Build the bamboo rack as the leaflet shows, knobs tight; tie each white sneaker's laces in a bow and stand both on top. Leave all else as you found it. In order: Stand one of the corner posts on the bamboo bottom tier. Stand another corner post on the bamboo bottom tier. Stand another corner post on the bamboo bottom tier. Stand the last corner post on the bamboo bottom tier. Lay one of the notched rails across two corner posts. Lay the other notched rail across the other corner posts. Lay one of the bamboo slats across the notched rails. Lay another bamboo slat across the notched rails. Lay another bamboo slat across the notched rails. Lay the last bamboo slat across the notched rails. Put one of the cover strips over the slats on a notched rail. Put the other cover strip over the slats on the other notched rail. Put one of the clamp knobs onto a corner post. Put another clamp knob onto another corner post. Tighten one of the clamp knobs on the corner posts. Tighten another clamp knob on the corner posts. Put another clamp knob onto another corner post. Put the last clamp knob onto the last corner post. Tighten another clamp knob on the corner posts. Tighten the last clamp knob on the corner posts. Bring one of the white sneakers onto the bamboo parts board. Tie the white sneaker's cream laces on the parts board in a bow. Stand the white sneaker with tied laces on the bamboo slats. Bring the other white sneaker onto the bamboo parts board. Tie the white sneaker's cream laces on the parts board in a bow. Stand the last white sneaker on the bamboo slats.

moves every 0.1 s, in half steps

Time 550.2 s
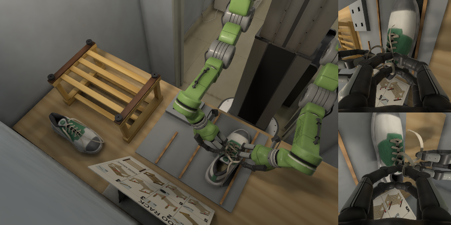C561 R536723334548582468568443455000t518500639i518510645m482507631r482493631e542686421 L557723326452582531568557454000t518502642i518491644m482493644r482505642e625693370

hold
R501500502
R497506504 L511502494
R496510505 L523504488
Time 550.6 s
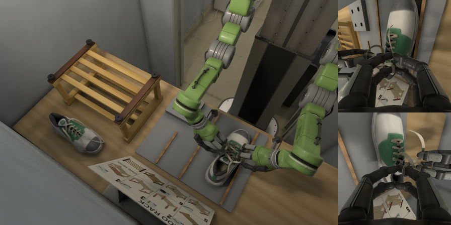C561 R535724335548582469568443455000t518500639i518510645m482507631r482493631e542686421 L559723325452582531568557454000t518502642i518491644m482493644r482505642e625693370

R497508504 L528504485
L528504484
L526504484
L527504486
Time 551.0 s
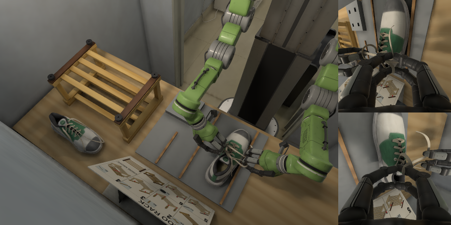C561 R535725335548582469568443455000t518500639i518510645m482507631r482493631e542687421 L564724321452582531568557454000t518502642i518490644m482493644r482505642e627693369

L517502494
hold
hold
hold
Lt500510504i500494502
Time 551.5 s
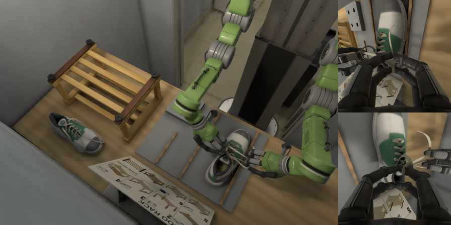C561 R535725335548582469568443455000t518500639i518510645m482507631r482493631e542687421 L565725320452582531568557454000t518502642i518490644m482493644r482505642e627692368

Lt500521504i500487502
Lt500520503i500487502
L501498502t500513501i500490501
hold
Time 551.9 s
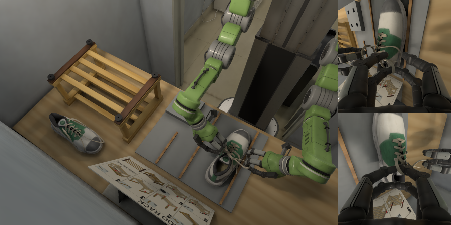C561 R535725335548582469568443455000t518500639i518510645m482507631r482493631e542687421 L566725320452582531568557454029t518523646i518478646m482493644r482505642e627692368

Lr500493497
Li500499500
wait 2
Rm500502505r500498505
Rm500506505r500495505
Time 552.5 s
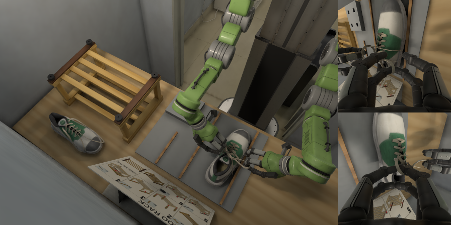C561 R535725335548582469568443455000t518500639i518510645m482507632r482493632e542687421 L565725320452582531568557454032t518524647i518476646m482493644r482505642e627692368

Rm500506505r500494505
Rm500507505r500493505
hold
Rt500501500m500505504r500495504
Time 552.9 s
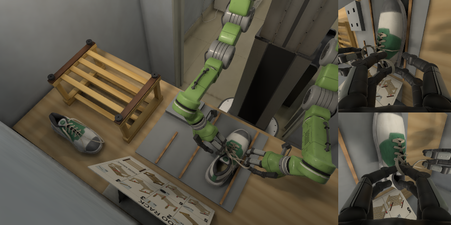C561 R535725335548582469568443455000t518501639i518510645m482515639r482485639e542687421 L565725320452582531568557454032t518524647i518476647m482493644r482505642e627692368

Rt500497505m500505504r500496504
Rr500496504
Rm500504504r500495504
Rm500505503r500495503
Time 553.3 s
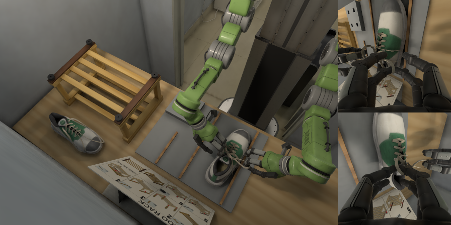C561 R535725335548582469568443455000t518498643i518509645m482521644r482479645e542687421 L565725320452582531568557454032t518524647i518476647m482493644r482505642e627692368

Rm500504503r500496503
Rm500503502
R499498503 L503498501
R489500510 L512500494
R481502515e496498502 L523502488e503504489
